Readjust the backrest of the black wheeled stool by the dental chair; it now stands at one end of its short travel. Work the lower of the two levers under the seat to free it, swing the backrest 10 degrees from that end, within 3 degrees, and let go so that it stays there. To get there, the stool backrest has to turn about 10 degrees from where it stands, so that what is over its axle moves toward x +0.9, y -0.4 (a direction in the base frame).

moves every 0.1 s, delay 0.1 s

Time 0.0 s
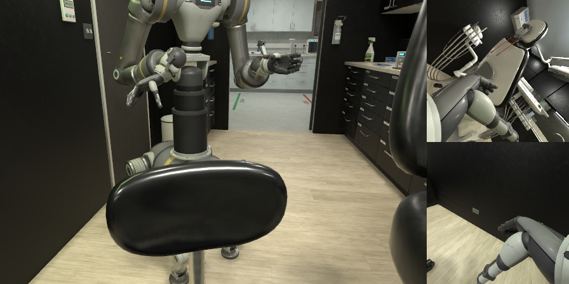C518 R445549489501587450400499496081t513490603i518589604m503590605r489590602l476588586e410531561 L553510484468485406405501532081t513510603i518411604m503411605r489410602l476412586e536539607

hold
Rt500499500i500502500
Rt500493497i500508496m500505498r500502499
Rt498486492i500515491m500512493r500508496l500504497
Rt499483489i500518488m500516490r500515490l499508494
Rt498486489i500516489m500516489r500516489l498515487
Ri500512490m500511491l498516485
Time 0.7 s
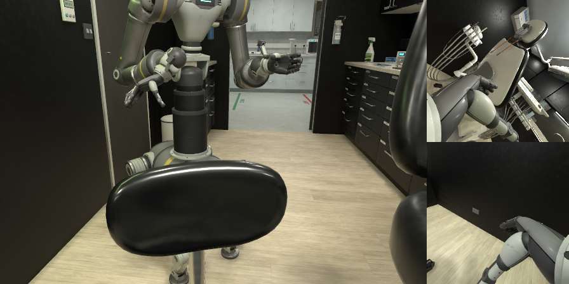C518 R445549489501587450400499496081t511477597i518600599m503600600r489597598l477590584e410531561 L553510484468485406405501532081t513510603i518411604m503411605r489410602l476412586e536539607

Rt499496496i500508492r500508494
Rt501498498i500506494l499505494
Rt502499499i500504495
Ri500503496r500501499
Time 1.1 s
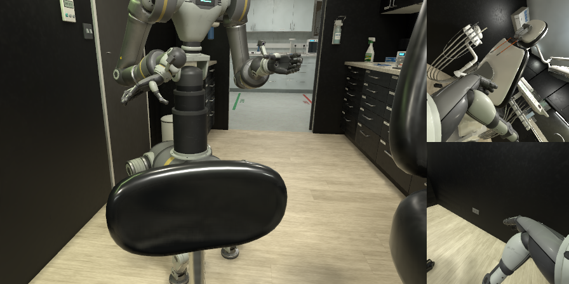C518 R445549489501587450400499496081t510469590i517610593m503611591r489610589l474605570e410531561 L553510484469485406405501532081t513510603i518411604m503411605r489410602l476412586e536539607

R501499497498500500500i501503496
R502498492496499500500i501502496
R503497485493499500500
R504495479490499500500e505503494
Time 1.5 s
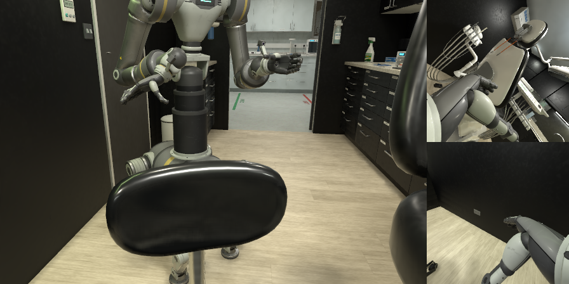C518 R446548487502585447400499495081t512469589i518611591m503611591r489611588l474605569e410531560 L553510484469485406405501532081t513510603i518411604m503411605r489410602l476412586e536539607

R506493473486498500500i500499500e507504494
R508490469483496501500e507505491
R510486464481495501500e506506487
R513482460479494501500e508506484
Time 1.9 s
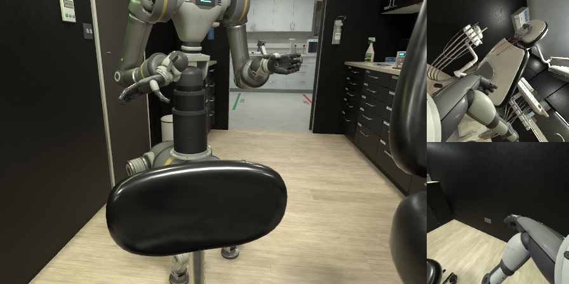C518 R449544474503571430400497492081t512469589i518611590m503611591r489611588l474605569e412533557 L553510484469485406405501532081t513510603i518411604m503411605r489410602l476412586e536539607

R515478457476493501500e509505483
R518474456475491502500e510505482
R522470456474489503500e511505480
R526467457473487504500e512505478
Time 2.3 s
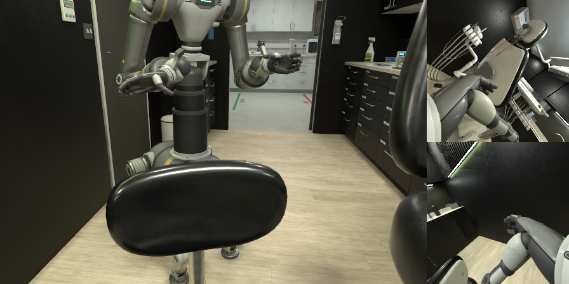C518 R456533455512543411402490482081t512469589i518610590m503611591r489611588l474605569e416535550 L553510484468485406405501532081t513510603i518411604m503411605r489410602l476412586e536539607

R530464458473485505500e513505476
R535463460474483507500e514504475
R539464464475481509500e514502473
R543467467477480510500e514501473
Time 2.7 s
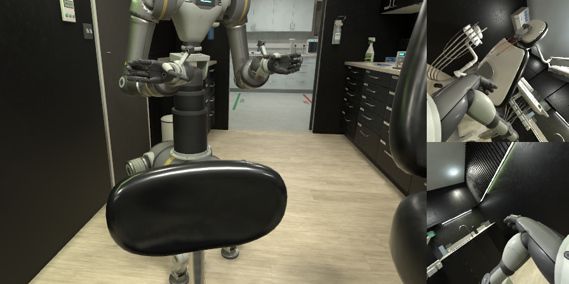C518 R471516437531509405410472468081t512469589i518610590m503611591r489611588l474606569e422537539 L553510484469485406405501532081t513510603i518411604m503411605r489410602l476412586e536539607

R547471470480478512500e515500472
R550477473483477515500e515499471
R550485475487477517500e515497471
R549492476491477518500e515496471
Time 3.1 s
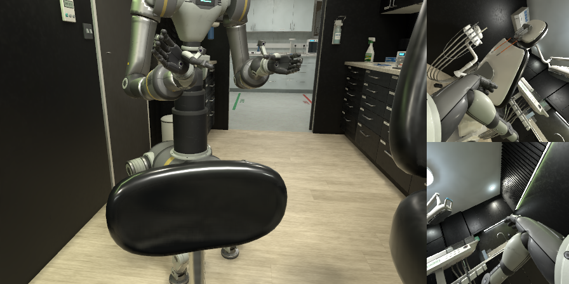C518 R492505425559493420431445454081t512469589i518610590m503611591r489611588l474606569e429537527 L553510484469485406405501532081t513510603i518411604m503411605r489410602l476412586e536539607

R547500476495478520500e515494471
R543509476498479522500e515493471
R538516476502481523500e515491472
R532522476507484523500e515490473
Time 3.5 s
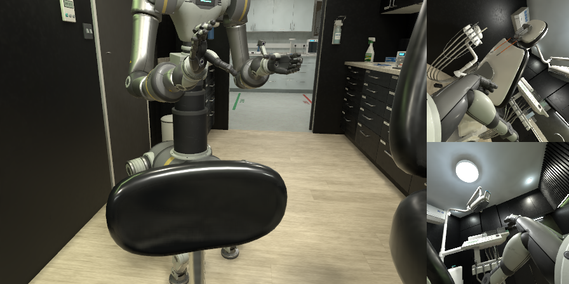C518 R512506415581510443467426441081t512469589i518610590m503611591r489611588l474606569e436535515 L553510484469485406405501532081t513510603i518411604m503411605r489410602l476412586e536539607

R524526475510486523500e514489474
R517529475512489523500e514489475
R510531476514492522500e514489477
R502531478516495521500
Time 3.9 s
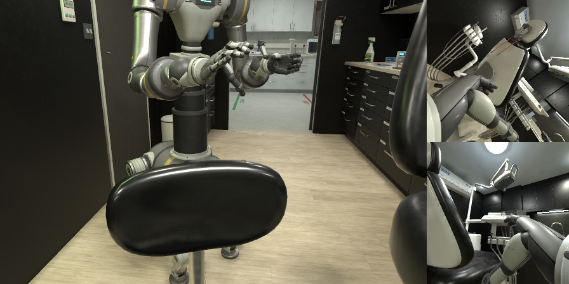C518 R522519405581544463504431427081t512469589i518610590m503611591r489611588l474606569e441530503 L553510484469485406405501532081t513510603i518411604m503411605r489410602l476412586e536539607

R496530480517496520500
R492527482517498519500
R488525485517501518500
R485522488516502516500e510488485
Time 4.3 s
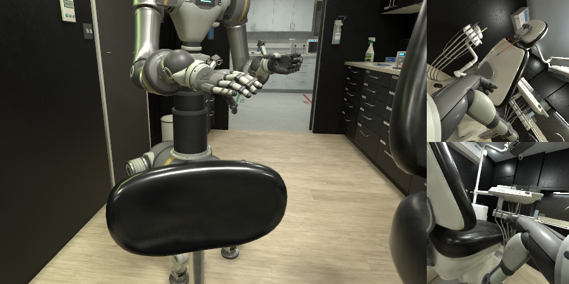C518 R519532398566573481524455414081t512469589i518610590m503611591r489611588l474606569e446525494 L553510484469485406405501532081t513510603i518411604m503411605r489410602l476412586e536539607

R483518490515503515500e510489487
R484515492514503513500e508489487
R484512494513504511500e505490489
R485509496511504509500e504491491
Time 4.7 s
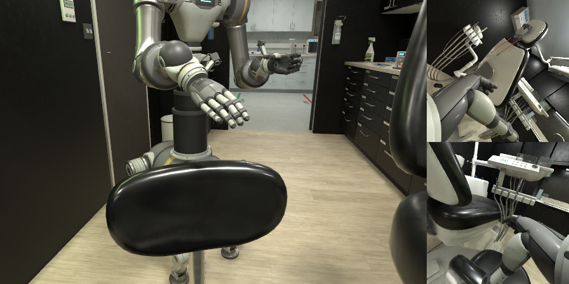C518 R512541394549587496527481406081t512469589i518610590m503611591r489611588l474606569e450520488 L553510484469485406405501532081t513510603i518411604m503411605r489410602l476412586e536539607

R488507498509503508500e504493493
R491506499507503506500
R493504499505502504500
R496502499503501503500
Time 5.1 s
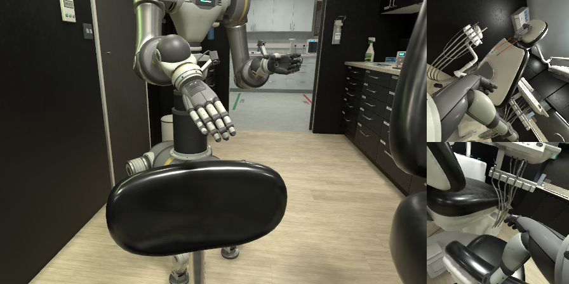C518 R507544394540592505523496403081t512469589i518610590m503611591r489611588l474606569e452517485 L553510484469485406405501532081t513510603i518411604m503411605r489410602l476412586e536539607

hold
hold
R503508503500501502500t500501501i500497502m500499501r500498501l501499502
R506517506499503504500t500504504i500494505m500495504r500495504l501496505
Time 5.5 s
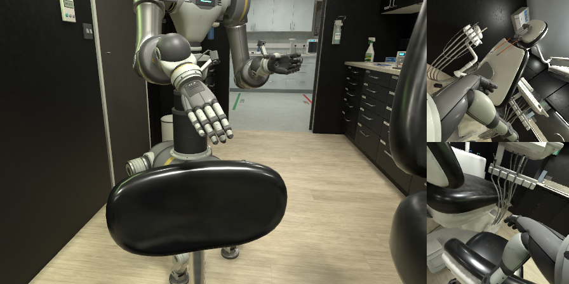C518 R506544393538592507523498403081t512469589i518610590m503611591r489611588l474605569e452516484 L553510484469485406405501532081t513510603i518411604m503411605r489410602l476412586e536539607

R510526509499504506500i500494505m500492507r500495504
R512531509500505508500t500505505i500494505m500494505r500495505l501496505
R512534507500505508500t500507506i500493505m500495504r500493505l501496504
R511534505500504507500t500509506i500492505m500494504l501494505
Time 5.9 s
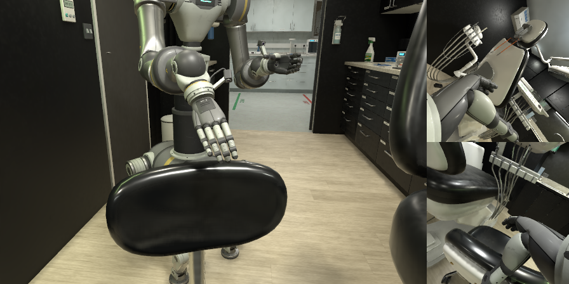C518 R510556397529596505517500401081t512474594i518603596m503604597r489605593l475601575e455518487 L553510484469485406405501532081t513510603i518411604m503411605r489410602l476412586e536539607

R508530503t500508504i500493504m500491505r500492505l501493506
R506524502t500507504i500493504m500494504r500494504
R505517501t500506503m500493504r500492505l500494505
R504512501t500505503i500496503r500495503l500495504
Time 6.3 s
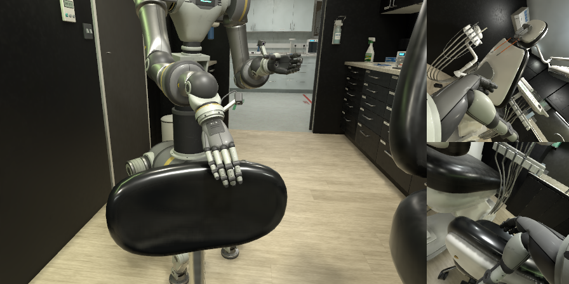C518 R513568398524597504514500401081t512483600i518595601m503596602r489597598l476594581e460518488 L553510484469485406405501532081t513510603i518411604m503411605r489410602l476412586e536539607

R501506500t500506503i500495503m500495503r500495503l500495504
Rt500504502i500497502m501500500r500496502l500496503
Rt501514504i500493502m500497501
Rt501501501i500498501m500498501l500499501
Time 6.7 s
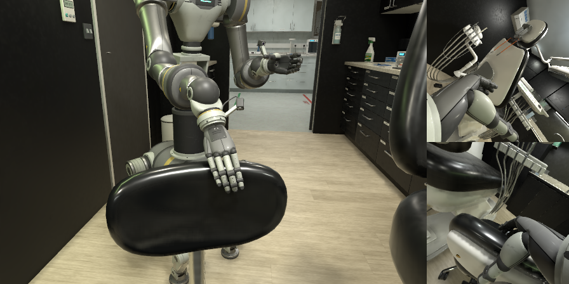C518 R514570398525597504514500401081t512489603i518590604m504592604r489591602l476588586e461518488 L553510484469485406405501532081t513510603i518411604m503411605r489410602l476412586e536539607

R500500500t500502501i500497501m500495501r500496500l500498501
Rt500502500i500502500m500496501r500495500l500496502
Rt500505500m500495500r500498500l500496502
Rt500503500m500495500r500501500l500501500
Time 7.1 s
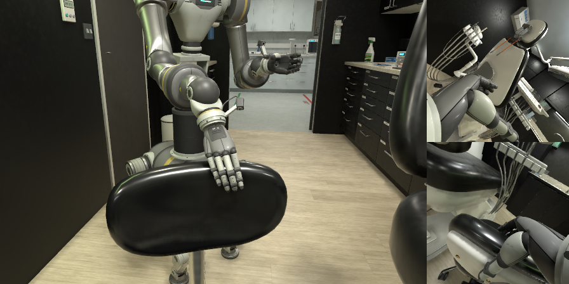C518 R514570398525597503514500401080t513494604i518586605m504587605r490587602l477584588e461518488 L553510484469485406405501532081t513510603i518411604m503411605r489410602l476412586e536539607

R500501501500501501500m500495500r500502500
Rm499500500
R500501501500500500500
hold
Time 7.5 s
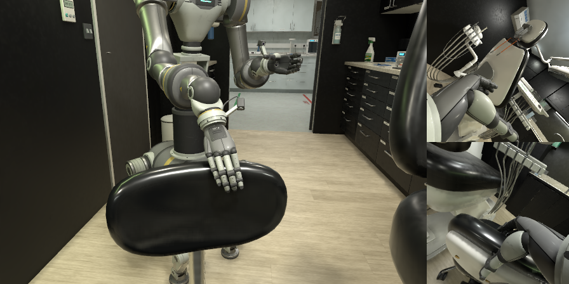C518 R514570398524597503514500401077t513496604i518586605m503586605r490589602l477585587e461517488 L553510484469485406405501532081t513510603i518411604m503411605r489410602l476412586e536539607

Rt500510503i500494502m500495501r500498501l500499501
R500500501t501529502i499484503m500489501r500495501l500498501
Rt502547494i499475502m500484500r500493501l500497501
Rt502546493i499475502m500484500r500494501l500499501
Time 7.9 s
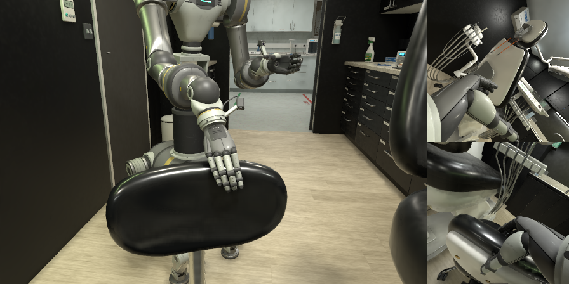C518 R514570398524597503514499401069t513502607i518582606m503585605r490587603l477584588e461518488 L553510484469485406405501532081t513510603i518411604m503411605r489410602l476412586e536539607

Rt502546492i499475501m500483499r500494501l500502499
Ri499475501l500503498
Rl500502499
hold
Rt503546492l500502499
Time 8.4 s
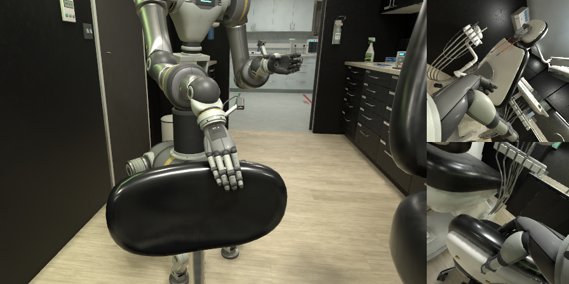C518 R514570398524597503514499401067t513503607i517581606m503584605r489586603l477587586e461518488 L553510484469485406405501532081t513510603i518411604m503411605r489410602l476412586e536539607

Rl500499500
Rl500498501
R499502503
R499502506l499497502
R499502511501501500500
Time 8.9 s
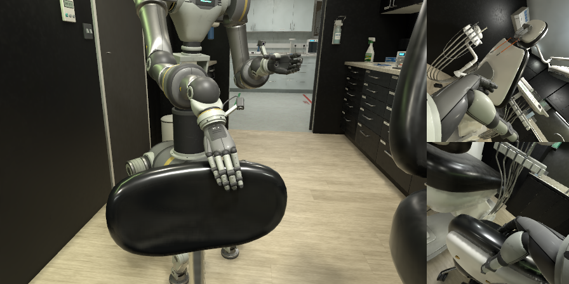C518 R514570398524597503514499401067t513503607i517581606m503584605r489586603l477584588e461518488 L553510484469485406405501532081t513510603i518411604m503411605r489410602l476412586e536539607

R499502517501502500500
R499502523501503500500
R500502525
R502502529500503501500e487516520
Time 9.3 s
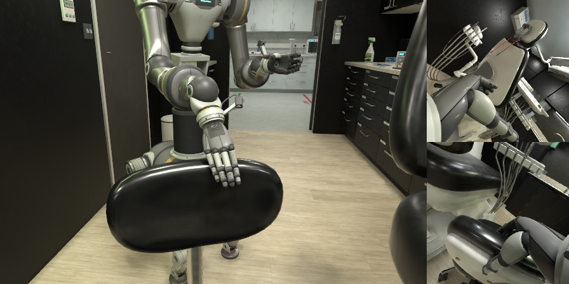C518 R513570403525597502512499401067t509503606i517581607m503584605r489587602l477584588e458522493 L553510484469485406405501532081t513510603i518411604m503411605r489410602l476412586e536539607

R504502534501503500500t508545492i500476501r500493501e486516522
R506502538501503500500e487516524
R508502540501504500500e486514522
R510502542501504500500e489513523
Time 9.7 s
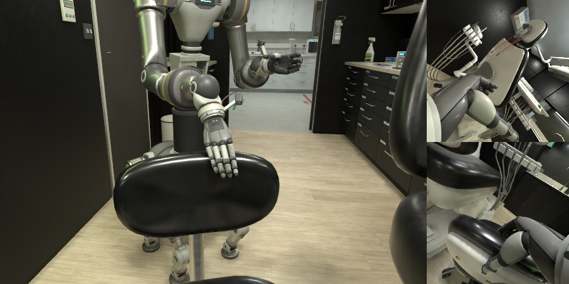C518 R513570415524597501509499400067t512503607i517581607m503584605r489586603l477584588e453529501 L553510484468485406405501532081t513510603i518411604m503411605r489410602l476412586e536539607

R511501542501503500500e491512522
R513501542501503500500e492510520
R515501541501503500500e492507516
R516501540501503500500e494505513
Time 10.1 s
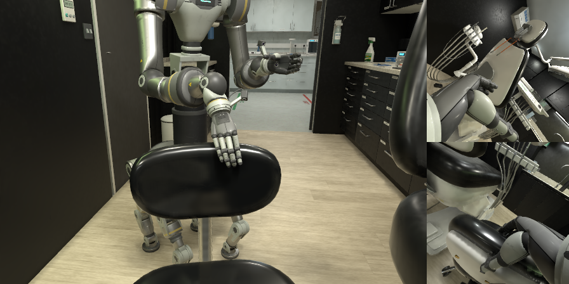C518 R517570431524597500504499400067t514503607i518581607m503583605r489585603l477583589e448534510 L553510484469485406405501532081t513510603i518411604m503411605r489410602l476412586e536539607

R516501538501503500500t501546492i499476501l500499500e496503509
R516501535501503500500e498502506
R515501530501502500500e499501503
R513501525e500500500
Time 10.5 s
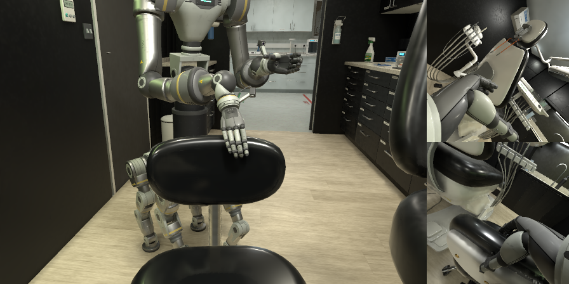C518 R524570447524597498499499400067t515503607i517581607m502583605r489585603l477582589e446535514 L553510484468485406405501532081t513510603i518411604m503411605r489410602l476412586e536539607

R511501520501501500500t499547492m501486500r501495501l500499501e502501501
R509501513
R507501508t497547491
hold
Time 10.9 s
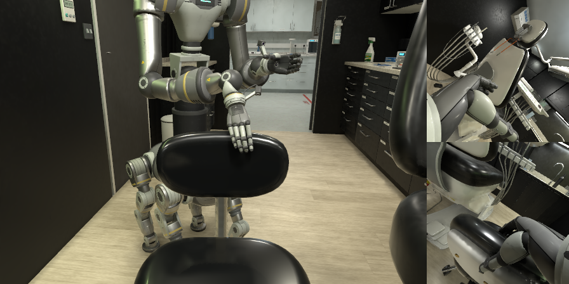C518 R528570455524597498497499400067t516502606i516580607m502582605r489583603l477582589e447536515 L553510484469485406405501532081t513510603i518411604m503411605r489410602l476412586e536539607

R502501501t496548491i501477501m502487499r501497500l500498501
R501501500
Rt495547491l500497501
R500500500500500500500
hold
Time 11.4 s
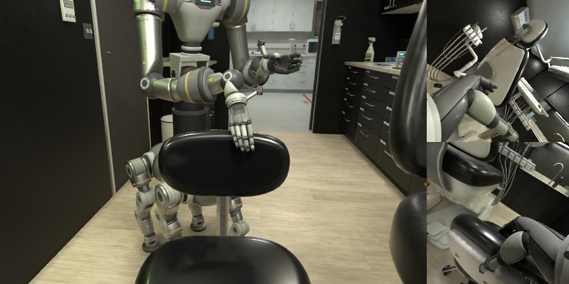C518 R529570456524597498496498400067t516502606i516580607m502582605r489583603l477580590e447536516 L553510484469485406405501532081t513510603i518411604m503411605r489410602l476412586e536539607

Rt494547491r501496500l500501500
hold
Rt496541495i501481502m502489500l500499500
Rt497517500i501492501m501495500r500499500l500499500
Rt501500500i500501500m500501500r500501500
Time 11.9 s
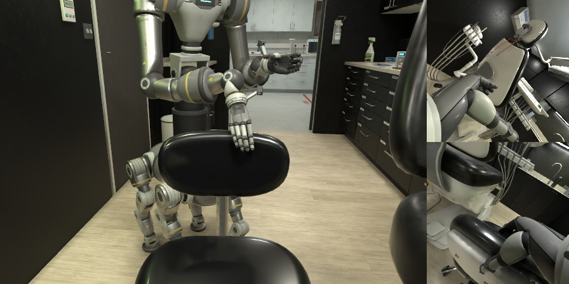C518 R529570456524597497495498400067t515502606i516580607m503582605r490583602l477580589e447536516 L553510484469485406405501532081t513510603i518411604m503411605r489410602l476412586e536539607

Rt500499500l500499501
Ri500501500m500501500r500501500l500502499
Ri500501500m500501500r500502500l500501500
Rt500499500i500502499m500502500r500503500l500502499
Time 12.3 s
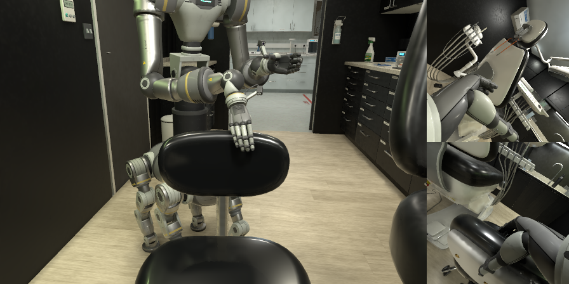C518 R529570456524597497496498400071t515499606i516582606m502584605r490585602l477581589e447536516 L553510484469485406405501532081t513510603i518411604m503411605r489410602l476412586e536539607

Rt499493498i500508497m500508500r500507499l500505497
Rt498486495i501514494m500510498r500508498l499507496
Rt498488495i502516492m501508497
Ri502510496m501504498r500504498l499506496
Ri501503498l499508495
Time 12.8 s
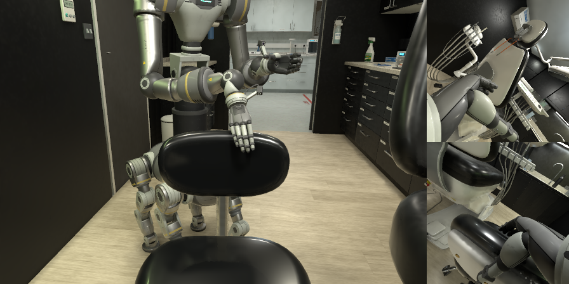C518 R529570456524597498496498400081t514489603i517592603m502593604r490593601l477585588e447536516 L553510484469485406405501532081t513510603i518411604m503411605r489410602l476412586e536539607

Ri500499500l499507496
R498491500501499500500t500496498i500504497m500503498r500503498l500506496
R495478500t500495498i500506496r500503498l500504497
R492462505500497501500m500503498r500503498l500504497
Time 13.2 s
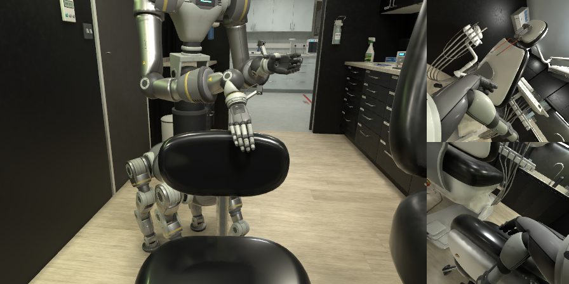C518 R528568456524597498497499400081t513485601i517592603m503595603r490595599l476592583e447536516 L553510484469485406405501532081t513510603i518411604m503411605r489410602l476412586e536539607

R491452512498493503500t499500500i500502498m500499500r500499500l500501499
R495462524496486506500t500501501r500499501e487497491
R500482536493478509500t500502501i500496502m500499501r500500501l500495503
R502500542493474511500t500505503m500496503r500497502
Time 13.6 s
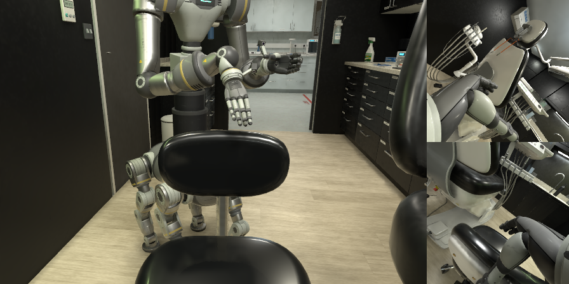C518 R525552462520598498508496400081t513483600i517594602m503596601r490596598l477594581e443535513 L553510484468485406405501532081t513510603i518411604m503411605r489410602l476412586e536539607

R500511544493474512500t500507503i500493503m500498501r500493504l500495504
R496519542494474513500t500501500i501497501m500499500r500498501l500498502
R491524540495474513500t500502501i500496501m500497501r500497501l500497502
R484528537496475514500t500503501i500496500m500494502r500496501l500496502 L495502497502502498500
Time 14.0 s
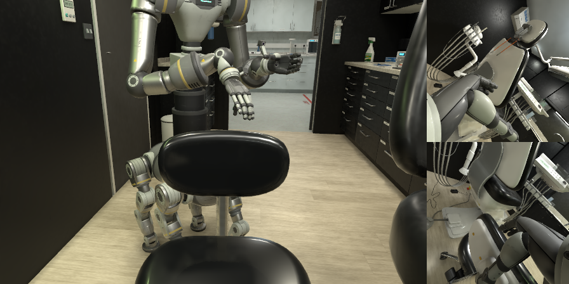C518 R524555480504600491546490412081t513488602i517587605m503594603r490592601l477589585e435535513 L553510484469485406405501532081t513510603i518411604m503411605r489410602l476412586e536539607

R479531533496475515500t500506503i500496501m500490503r500493501l500496502e473492494 L489504493504504495500
R474535527497475515500t500509502i500494500m500489501r500491501l500495503 L481508488507507492500
R470538522498475516500t500509501i500495500m500493500 L474513484510509489500
R465541516498476517500i500496500m500495500r500494500l500496502 L470515483512511486500
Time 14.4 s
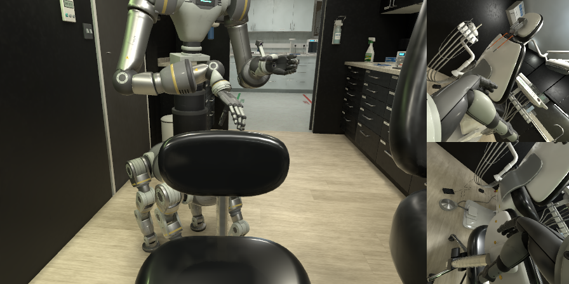C518 R515568493487598483577499436079t513492604i517583605m503585605r490586602l477585587e423532511 L549512481462492408407505537081t513510603i518411604m503411605r489410602l476412586e542538605

R461542509498477517500t500505500i500496500m500495500r500495500 L470517484513512485500
R459543502498478517500i500498500m500499500r500494500l500496502 L471517484513512484500e543480477
R458543496499479516500t500517500i500490500m500495500 L471516485513512484500
R458542490499480516500t500503500i500499500m500498500r500498500 L472515485513512484500
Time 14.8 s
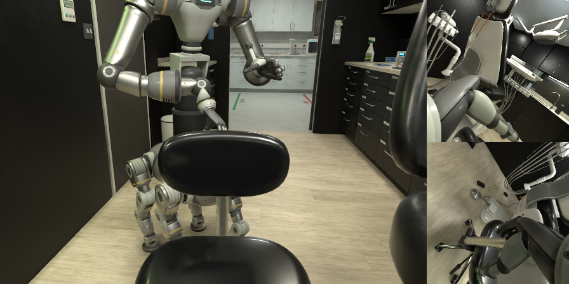C518 R498586498471592472592519465065t513500604i517577605m503578605r490579602l477580590e413526507 L535520474449518416417516554081t513510603i518411604m503411605r489410602l476412586e558531598

R458541485499481515500t500511500i500495500m500496500r500499500 L472514485513513484500
R458539481498482514500t500494500i500503500m500499500 L472513484513513484500
R458538478498483514500i500502500e495488486 L472513484513513484500e521471458
R459536475498483513500 L471513485513513484500e515470456
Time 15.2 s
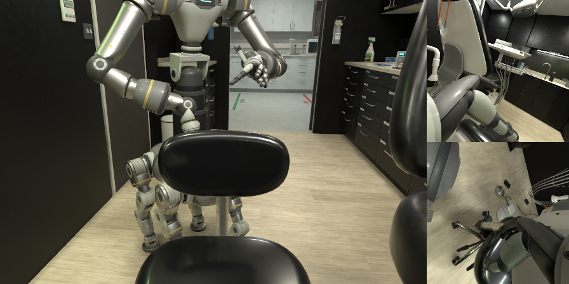C518 R480603491460583460591540491052t513509605i517573605m503575605r490576602l477578591e407520502 L523527468442546432433522571081t513510603i518411604m503410605r489410602l476412586e570522583

R460535471499483512500 L471514486513513485500e509470455
R460534469498483512500 L471515487513513485500
R461532467498482512500 L471516487513513484500
R463530464497481512500 L470518489513513484500
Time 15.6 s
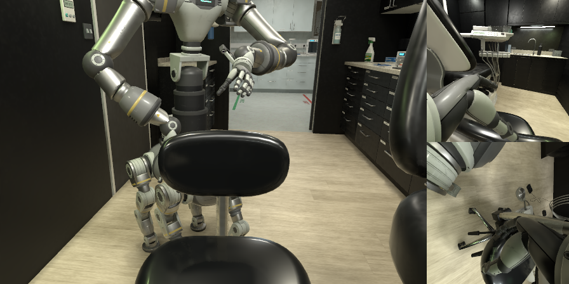C518 R462618479457573447582557512060t513503605i517575605m503575605r490576602l477578591e408517497 L511534462445569454453520586081t513510603i518411604m503410605r489410602l476412586e574510565

R464529461497479512500 L469520490513512484500
R467527458497477512500 L470520492513512484500
R471523455496475512500 L471520493512512484500e475475462
R476518456495476512500 L475518494510511486500
